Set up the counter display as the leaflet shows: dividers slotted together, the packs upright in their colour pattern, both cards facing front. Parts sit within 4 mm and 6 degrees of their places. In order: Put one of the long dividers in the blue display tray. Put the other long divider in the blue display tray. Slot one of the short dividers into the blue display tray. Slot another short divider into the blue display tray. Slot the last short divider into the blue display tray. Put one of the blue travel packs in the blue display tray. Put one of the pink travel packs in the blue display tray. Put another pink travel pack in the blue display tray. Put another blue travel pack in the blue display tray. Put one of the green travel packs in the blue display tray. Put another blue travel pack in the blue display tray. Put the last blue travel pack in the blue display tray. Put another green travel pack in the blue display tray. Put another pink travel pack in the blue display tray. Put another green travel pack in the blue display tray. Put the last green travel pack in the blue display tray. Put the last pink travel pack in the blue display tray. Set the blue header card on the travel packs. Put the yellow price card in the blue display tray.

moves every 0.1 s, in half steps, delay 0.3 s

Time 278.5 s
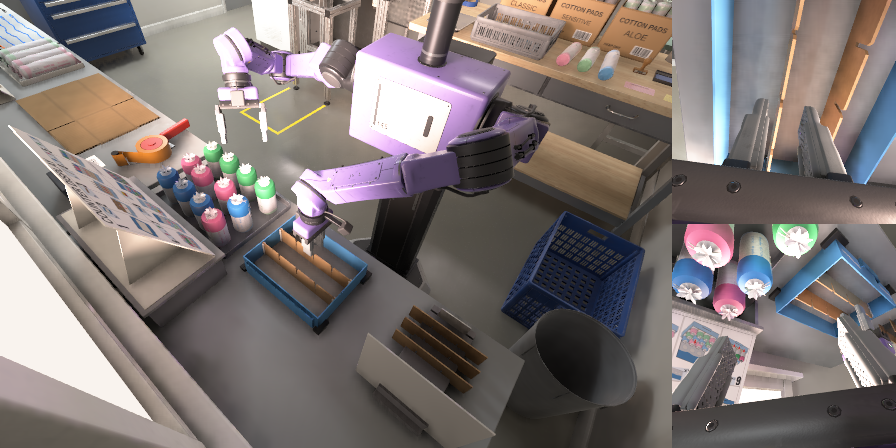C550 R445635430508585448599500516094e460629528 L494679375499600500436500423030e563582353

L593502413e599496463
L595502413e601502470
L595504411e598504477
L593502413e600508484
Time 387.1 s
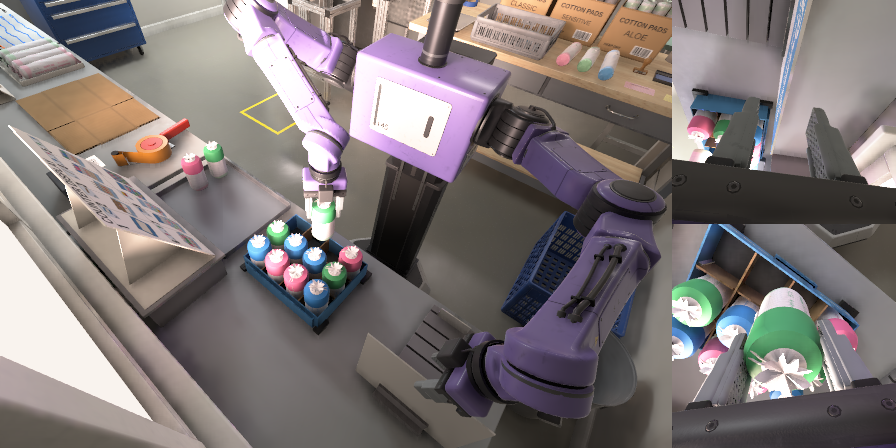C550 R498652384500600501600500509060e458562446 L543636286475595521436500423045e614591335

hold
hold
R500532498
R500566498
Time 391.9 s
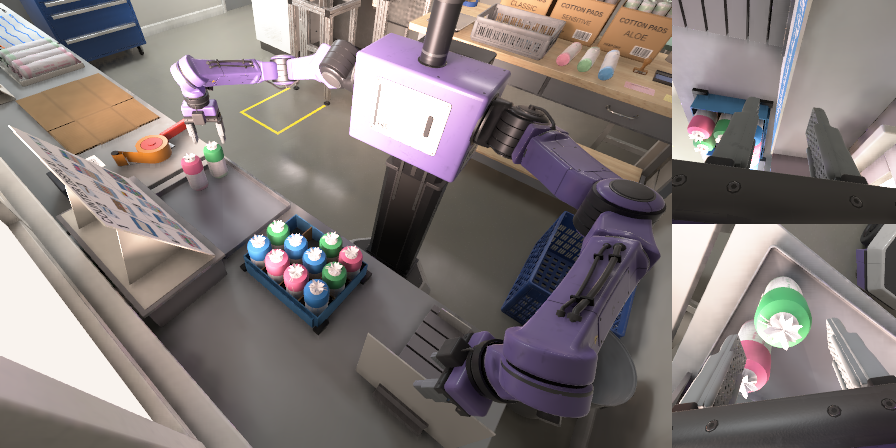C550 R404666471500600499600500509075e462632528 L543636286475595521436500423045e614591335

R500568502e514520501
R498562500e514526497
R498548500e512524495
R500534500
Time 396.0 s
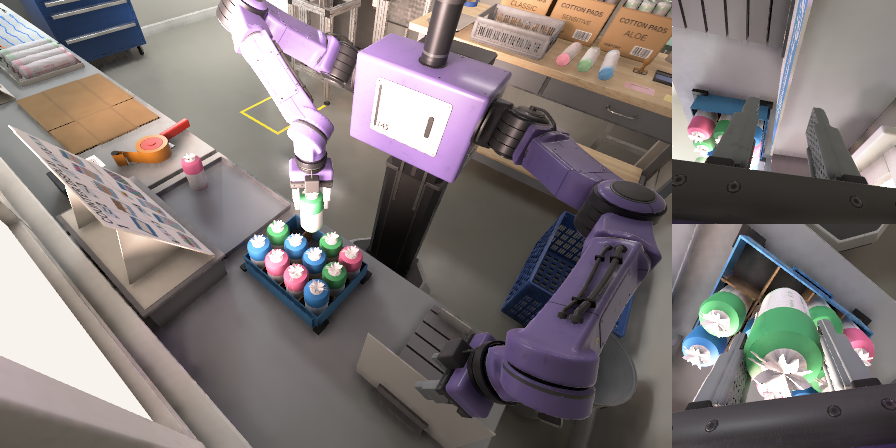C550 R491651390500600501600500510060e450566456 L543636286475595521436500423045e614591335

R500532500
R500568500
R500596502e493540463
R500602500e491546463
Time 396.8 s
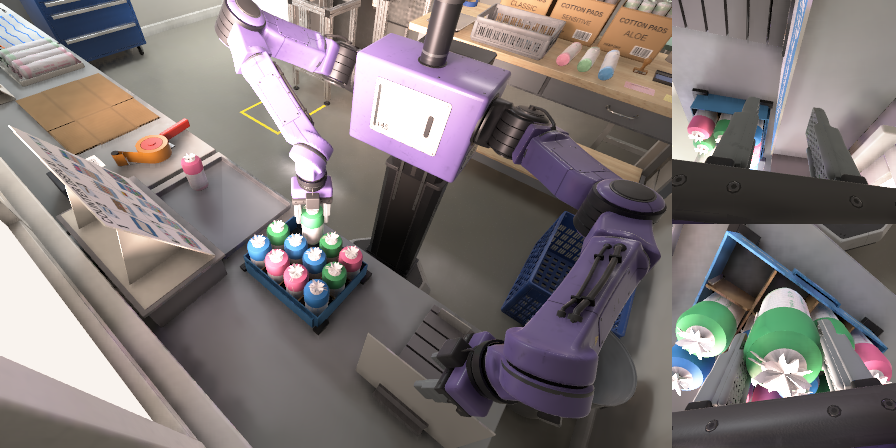C550 R491664389500600501600500509060e449572450 L543636286475595521436500423045e614591335

R500520502
R500508500500500500510
R500502500500500500507
R500500500
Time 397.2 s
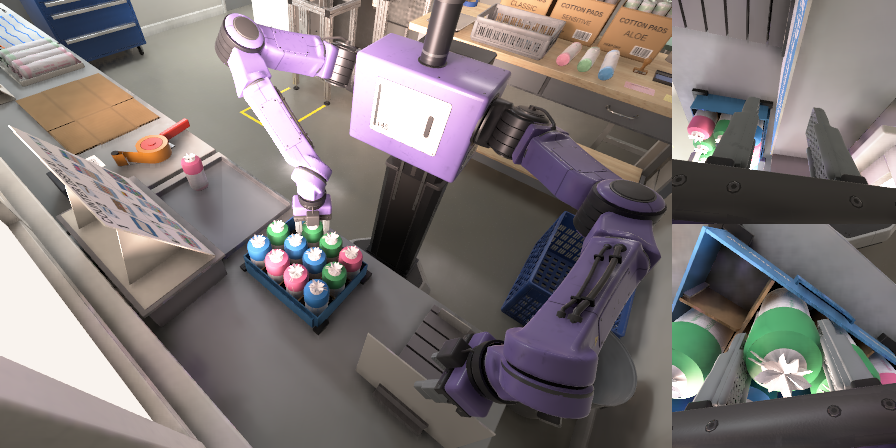C550 R491679389500600500600500509060e448579445 L543636286475595521436500423045e614591335

hold
R500492500
R500464500
R500428500e500464528
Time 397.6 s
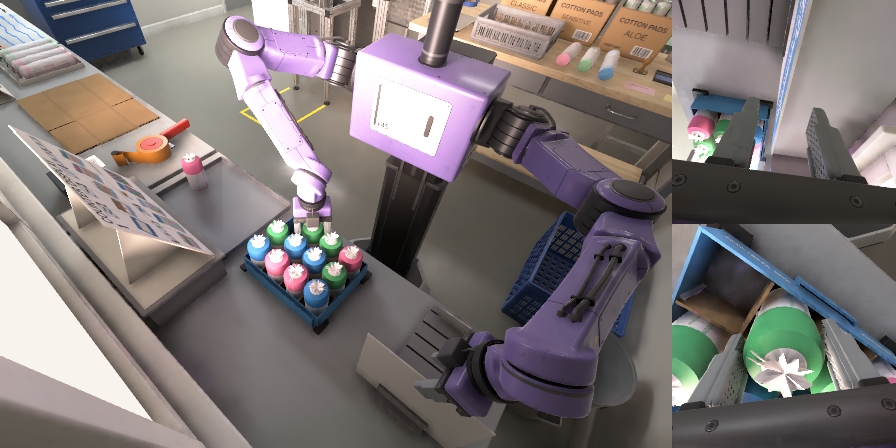C550 R491681389500600500600500509067e448579445 L543636286475595521436500423045e614591335

R498400502e501454542
R489394507500500500508e498454552
R462420527e485470571
R428456547e471494590
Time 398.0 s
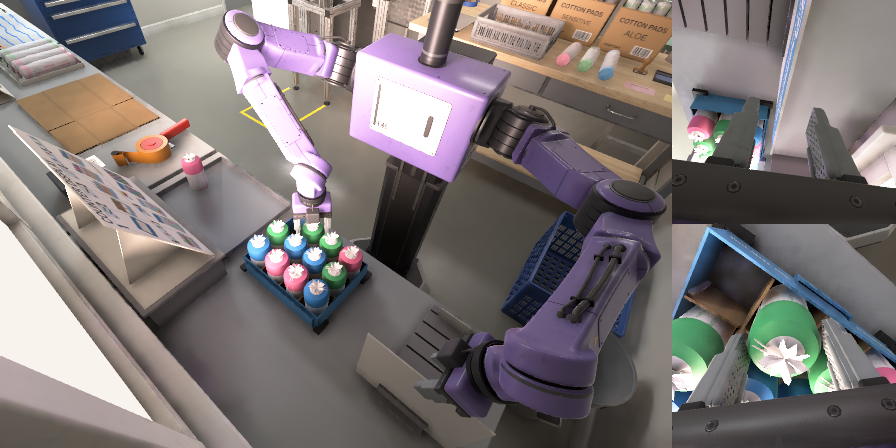C550 R491675389500600500600500509067e449576447 L543636286475595521436500423045e614591335

R407488563e462516603
R399502566e464532608
R399508566
R399510566
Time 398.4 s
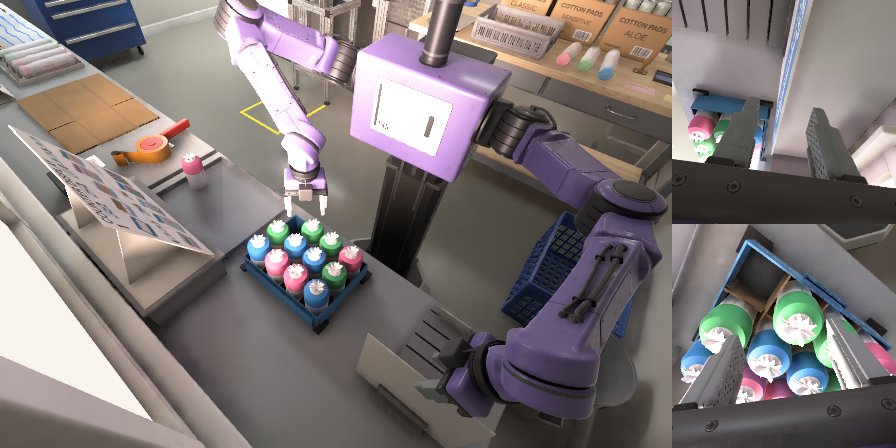C550 R485660393500600499600500509075e446570460 L543636286475594521436500423045e614591335

R399508566
R399508566e494550602
R398508568e499562598
R398510568
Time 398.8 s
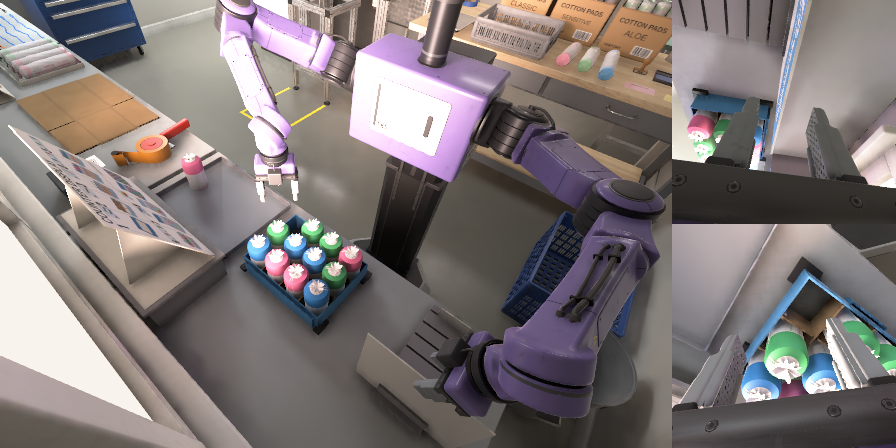C550 R468660404501600499600499509075e440577481 L543636286475595521436500423045e614591335

R396508568
R398510568
R397508566
R397508566
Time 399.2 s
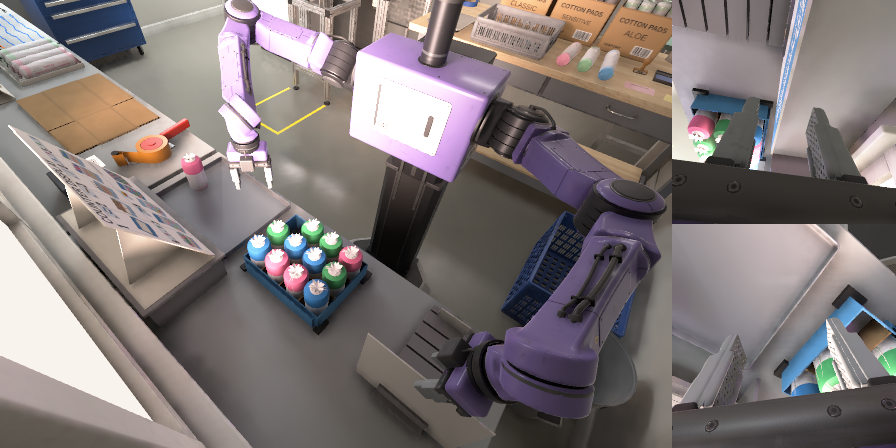C550 R449661416501600499600499510075e439588500 L543636286475595521436500423045e614591335

R396508568
R398508568
R398510568
R398508568
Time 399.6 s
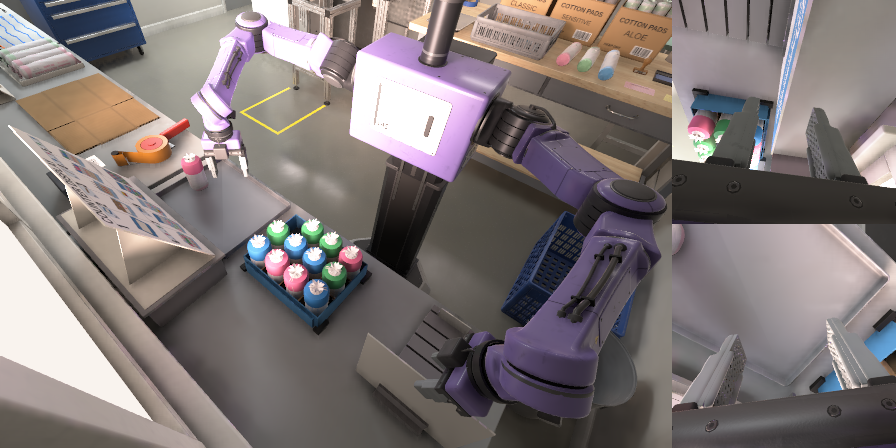C550 R428663430501600499600499510075e443599513 L543636286475595521436500423045e614591335

R398508568
R401508567
R413508558
R432506545
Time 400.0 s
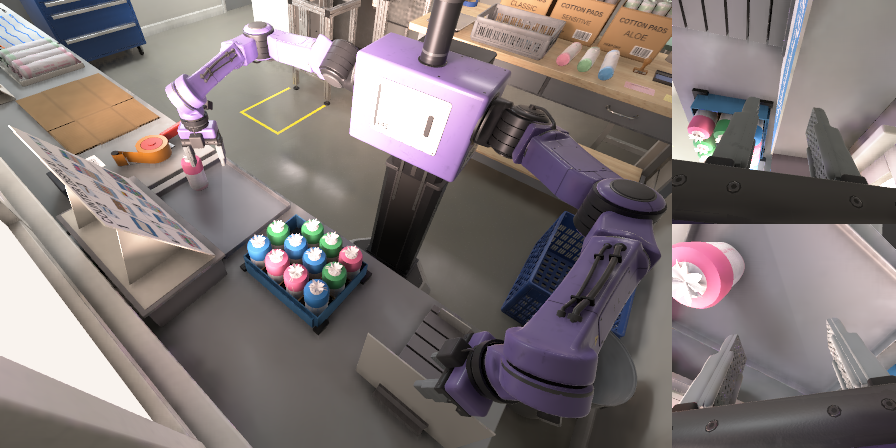C550 R411664441501600499600499510075e446606518 L543636286475595521436500423045e614591335

R462504525
R483500511
hold
hold
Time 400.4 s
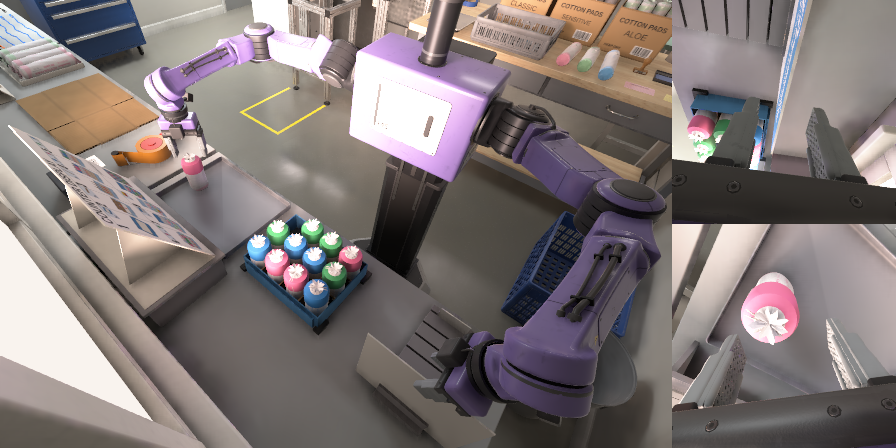C550 R393666453501600499600499510075e446606518 L543636286475595521436500423045e614591335

hold
R500528500
R500554500
R500568500
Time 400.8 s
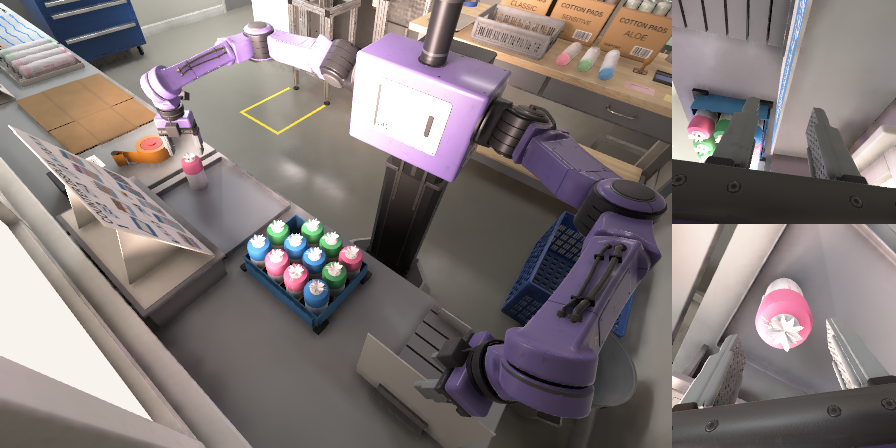C550 R391666455500600500600500509075e446606518 L543636286475595521436500423045e614591335

R500562500
R500548500
R500534500
R500518500
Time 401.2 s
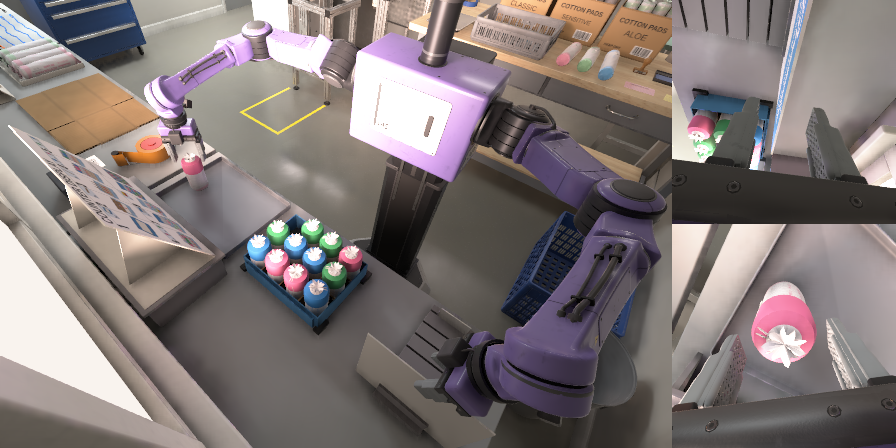C550 R391673455500600500600500509075e445605517 L543636286475595521436500423045e614591335

hold
hold
R500500500500500500481
hold
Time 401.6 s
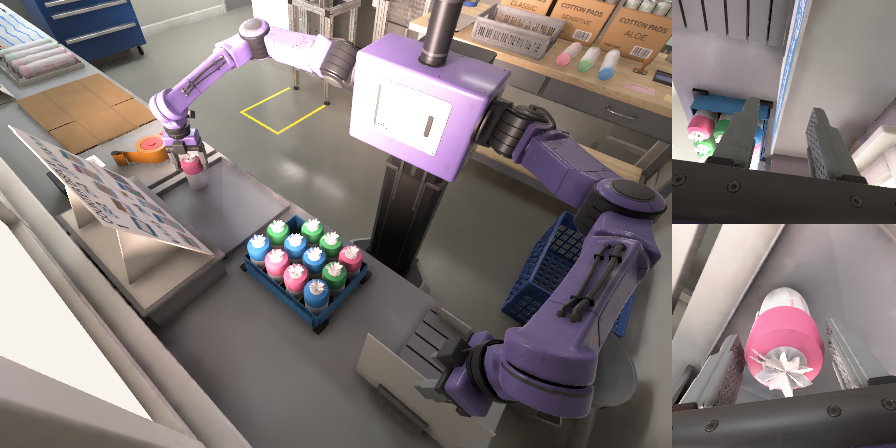C550 R391681455500600500600500509075e444604515 L543636286475595521436500423045e614591335

hold
hold
R500494500
R500464500500500500495
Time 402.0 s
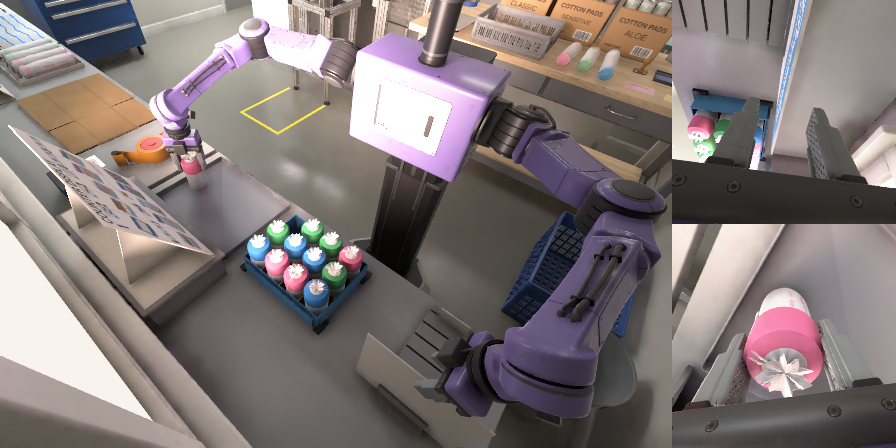C550 R391681455500600500600500509062e444604515 L543636286475595521436500423045e614591335

R504430496
R525416486
R550424470
R576446454
R593466443
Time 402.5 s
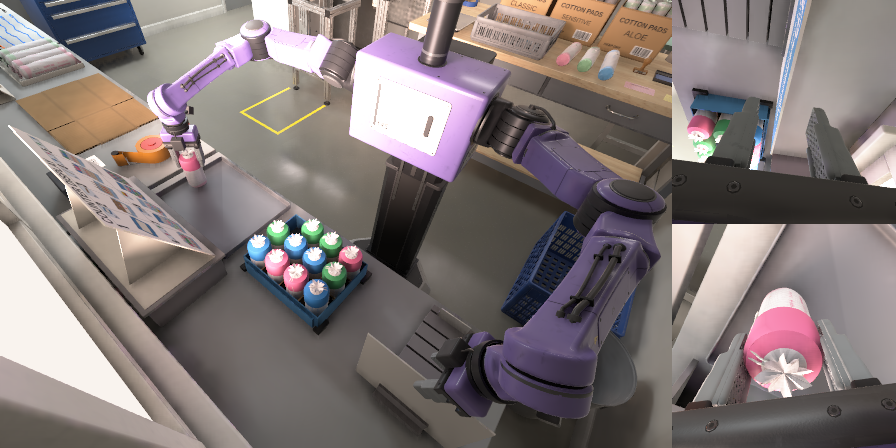C550 R391675454500600500600500509060e445605517 L543636286475595521436500423045e614591335

R601480438
R603484438
R603482438
R605482438
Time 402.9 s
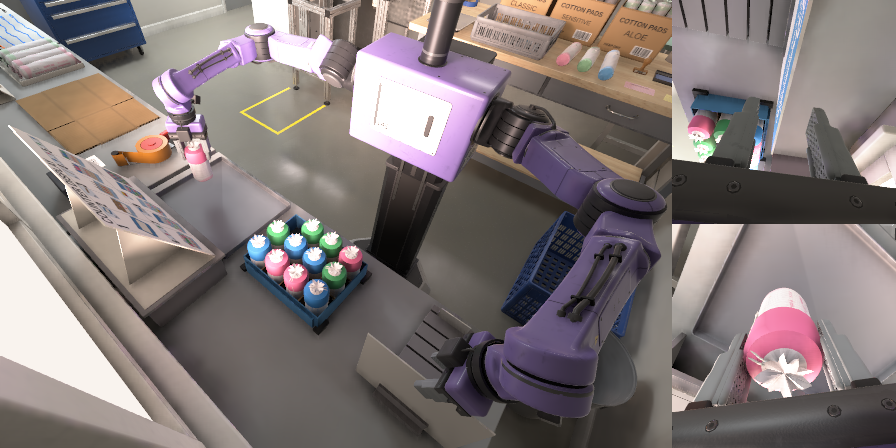C550 R403664447499600500600501509060e446607519 L543636286475595521436500423045e614591335

R605482436
R605484436
R605484436
R603484438
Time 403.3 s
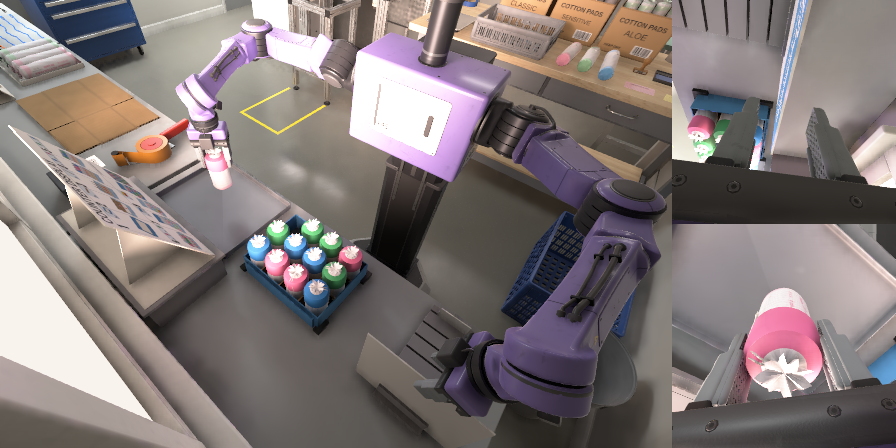C550 R422660435499600500600501509060e444603516 L543636286475595521436500423045e614591335

R603482438e487436431
R603482438e492436423
R605484438e497436413
R605484438e503436408
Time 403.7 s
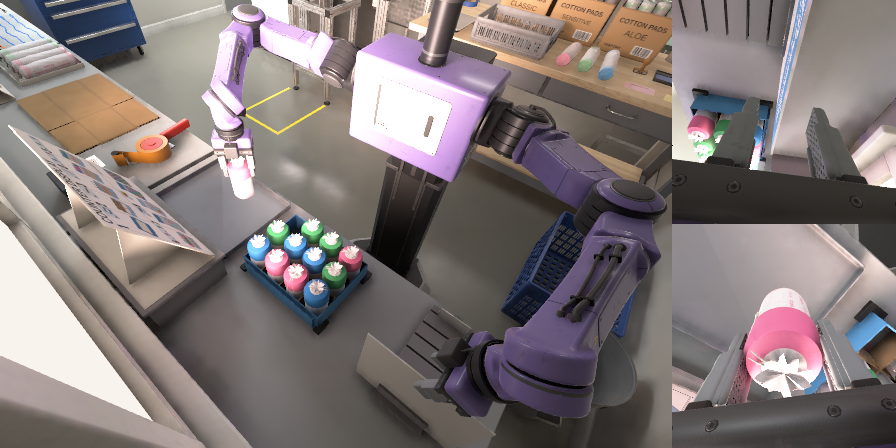C550 R441657423499600501600501509060e441591506 L543636286475595521436500423045e614591335

R605484436e509440402
R601484438e515448405
R588486449
R569490461
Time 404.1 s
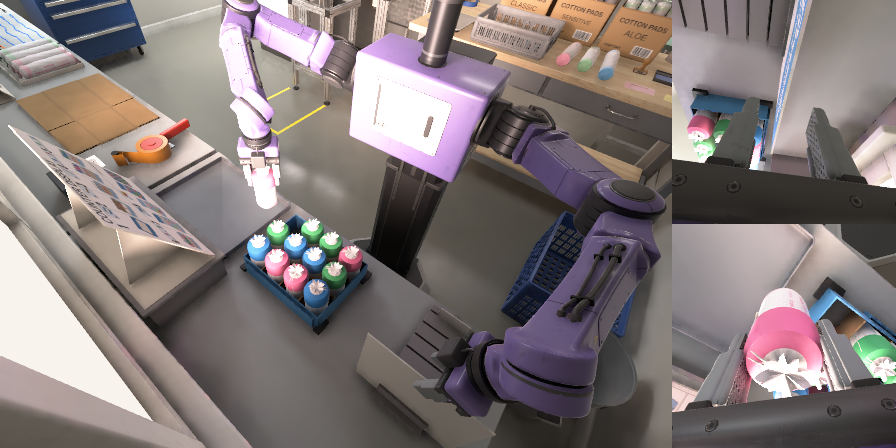C550 R460654412499600501600501509060e440578490 L543636286475595521436500423045e614591335

R540494477
hold
hold
hold
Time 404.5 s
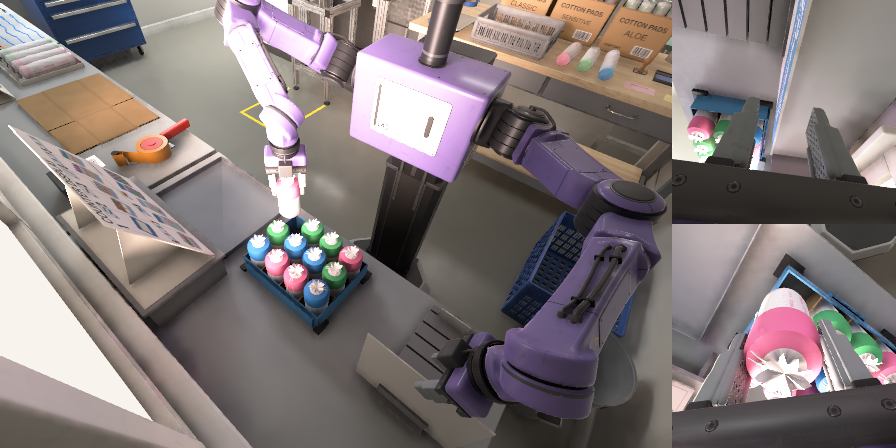C550 R475652402499600501600501509060e444569474 L543636286475595521436500423045e614591335

hold
R502532500
R502566500e490526477
R500596500e486538467
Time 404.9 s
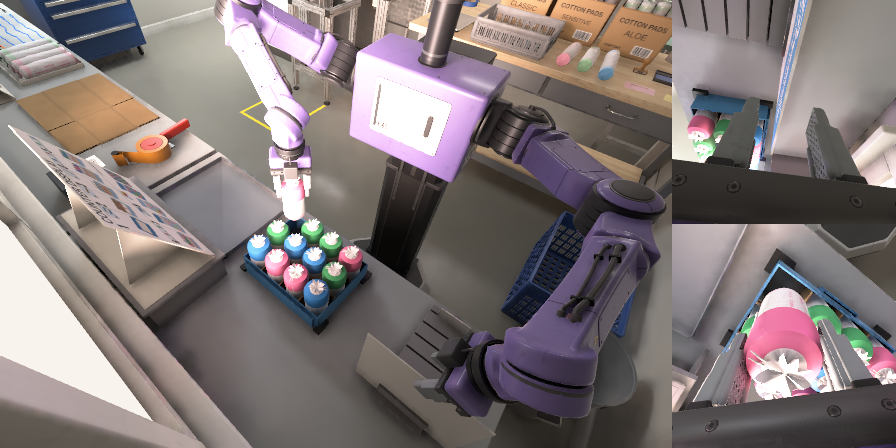C550 R478651400500600500600500509060e444569472 L543636286475595521436500423045e614591335

R498602500e487544463
R498600500e489542463
R500588500e490540467 L500504500
R502566500e494530475 L502532500
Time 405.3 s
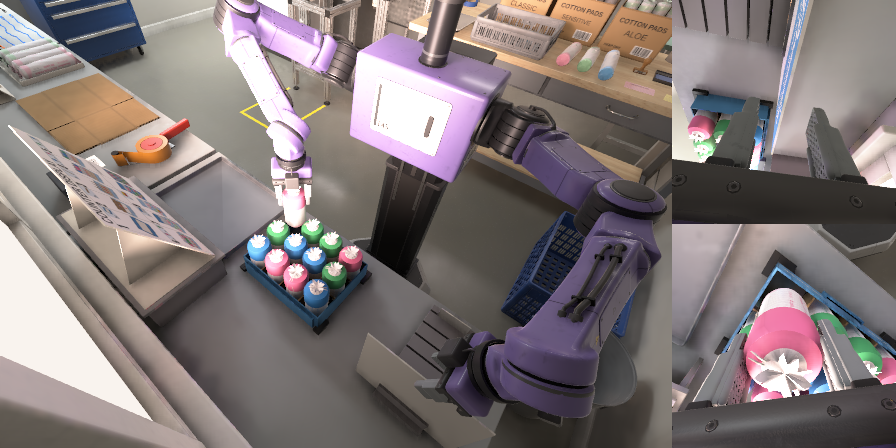C550 R479659400500600501600500509060e443572468 L543636286475595521436500423045e614591335

R502544502e497522484 L502560500
R500522500 L500568500
L500554500
L500530500
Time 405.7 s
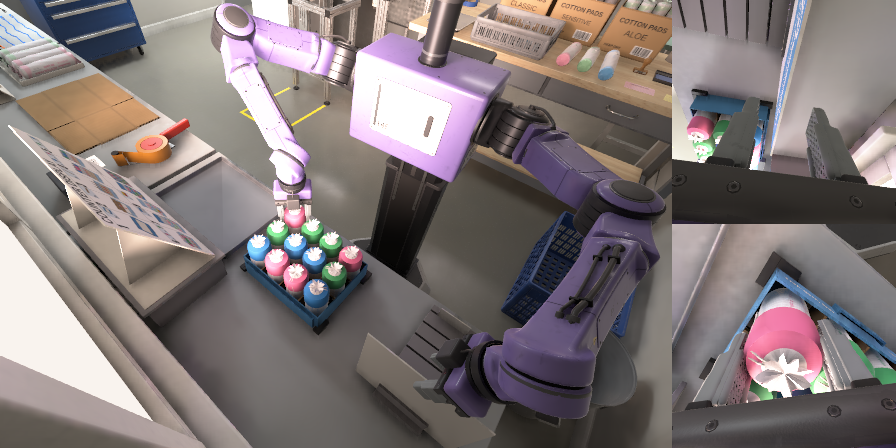C550 R478678400500600501600500510060e441580461 L543638286475595521436500423045e614591335

hold
hold
R500500500500500500510 L500498500498500500460
R500500500500500500507 L500498500500500500460
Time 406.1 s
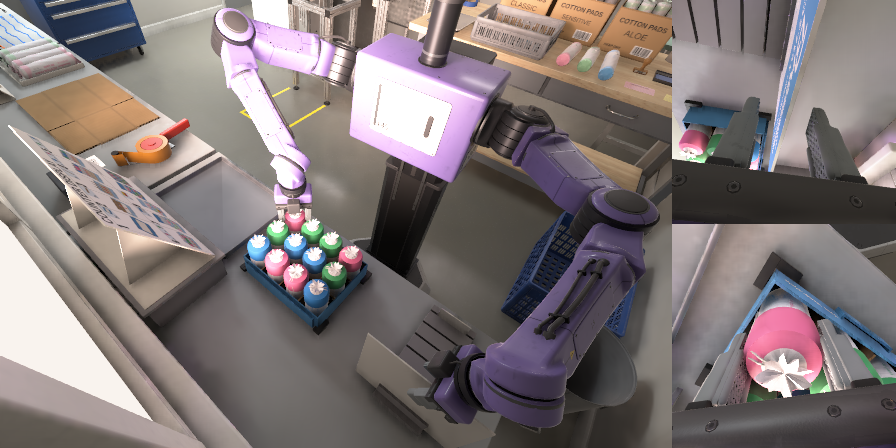C550 R478681400500600500600500509060e441581461 L543649286475595521436500423045e615595335

L500498502500500500467
hold
R500494502 L500494500
R500462500 L500462500
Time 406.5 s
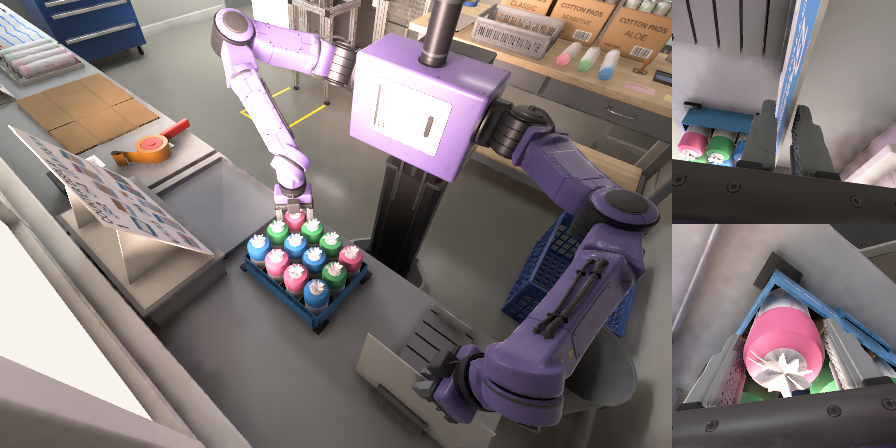C550 R478681400500600500600500509067e441581461 L543649286475595521436500423007e615595335

R500424500 L498424502
R498392502e509454545 L491400509
R493382510498500500527e508458559 L478400522
R478392522490500499500e497482592 L448434546
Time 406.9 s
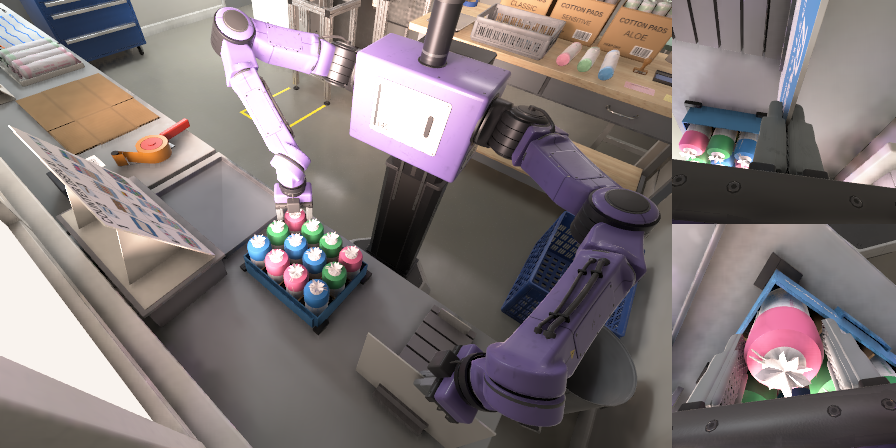C550 R478679400500600500600500509067e441580461 L543647286475595521436500423006e615595335

R459410537482498499500 L421470566
R436430553472498496500 L406496581e472494500
R421442566466496495500 L401498585e468494502
R416450572462496495500 L401498587e456494501
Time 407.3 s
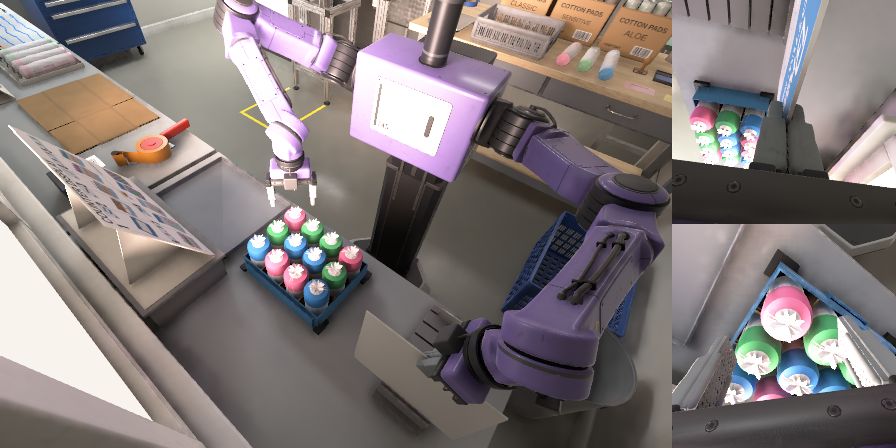C550 R477658402500600497600500509094e442572473 L539630290475595520436500423006e613587336

R418452574462494495500 L403498585
R420452572462494497500 L403500583
R421454568464496497500 L406500581
R431462561470498498500 L404500579498500500500e431490513
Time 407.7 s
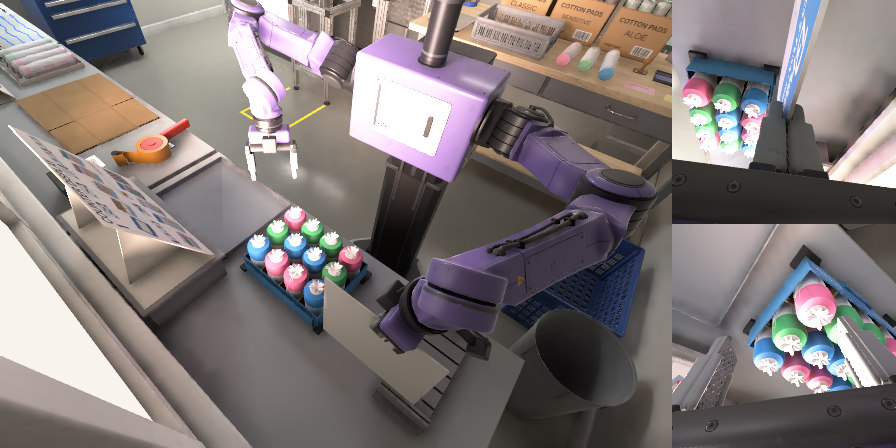C550 R465647411503598479599499511094e442590507 L523629303476595521436500423006e606586336

R444472550476498498500 L404498579e428490519
R466484529 L404498581498500500500e420494522
R485494513496500500500 L404498581e415492530
L404498581498500498500e411494537
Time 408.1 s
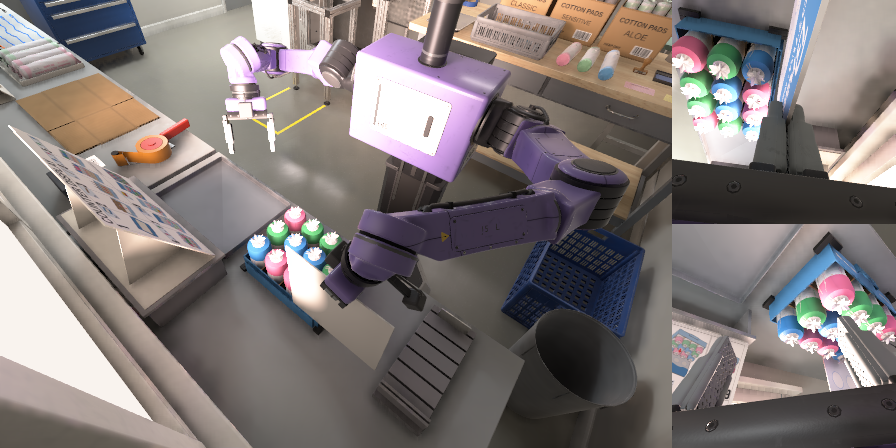C550 R450638424507589455599500515094e456625526 L504629319476595521436500423006e594583338

R500500500 L406500579e408494545
L412500576e412498547
L423502566498500500500e426504547
L452514550e458510527
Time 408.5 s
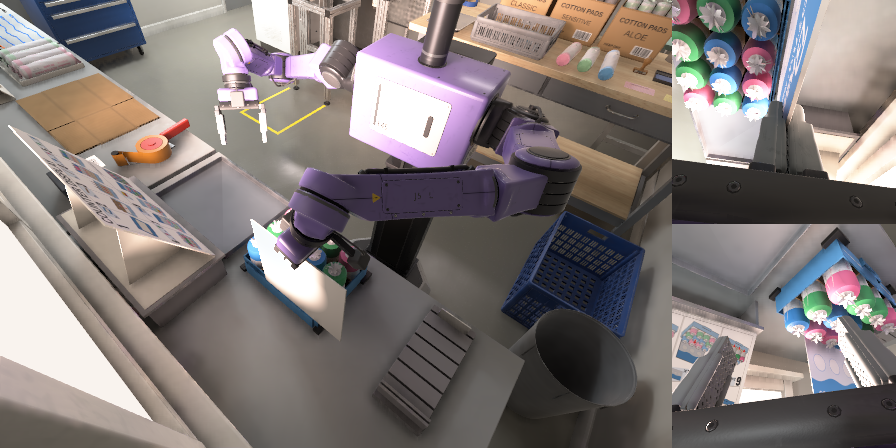C550 R445635429508585448599500515094e460631527 L484629336477595519436500423006e578582344

L481526535
L501524516
hold
hold
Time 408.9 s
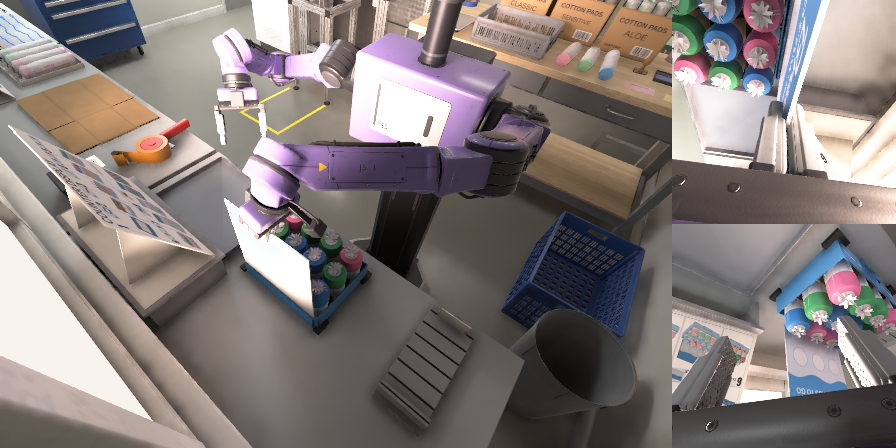C550 R445635429508585449599500515094e460630527 L470629348478596519436500423006e564582352

hold
hold
L500502498
L502506498
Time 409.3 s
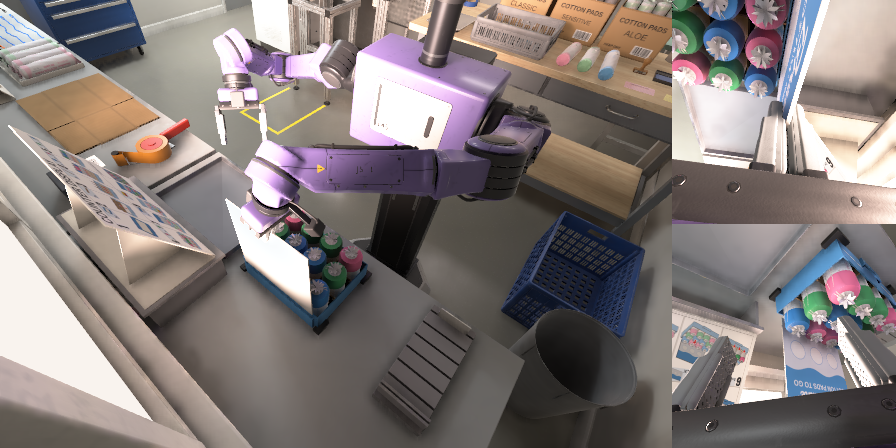C550 R445635429508585449599500515094e460630527 L469633352478596519436500423006e565583351

L502510500
L502512500
L502512502
L506510504
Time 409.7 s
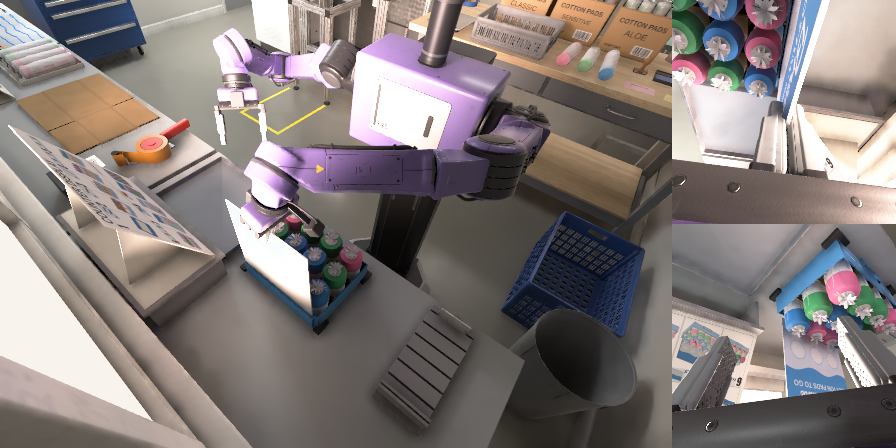C550 R445635429508585449599500515094e460630527 L469633352478596519436500423006e565583351

L507508509
L506508506
L502510504
L498510504
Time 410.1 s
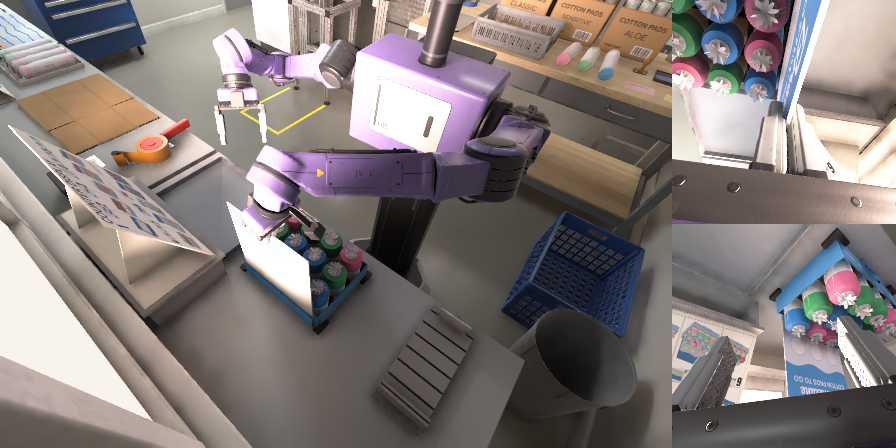C550 R445635429508585449599500515094e460630527 L469635352478596519436500423006e565584350

L496508506
L493504508
L493504508
L498506504502500502500
